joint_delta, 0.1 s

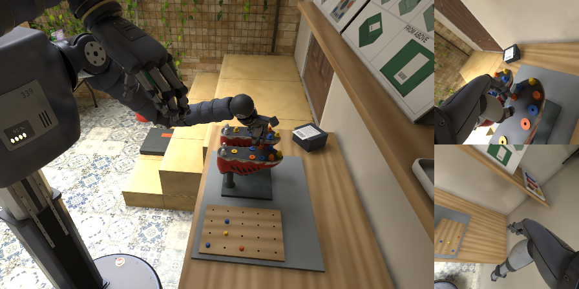R joints 120 10 -78 101 -95 102 -91, 438 54 613, 0 0 -100, 100 0 0, 96, tips 15 -12 123, 21 106 124, 4 106 125, -13 107 122, -28 104 102. L joints 17 33 4 96 -5 -104 68, 492 514 232, 0 0 -100, -17 -99 0, 21, tips 15 -29 125, 24 -65 126, 6 -65 125, -10 -41 63, -21 -39 58. Torso joints 874. Base. Camera 718 -269 843, -35 71 -61, 89 45 0

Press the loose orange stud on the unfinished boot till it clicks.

R499498499496499499498500 L494494498486497517506501t500499500i500500500m500500500r500500501l500500501 B500500500
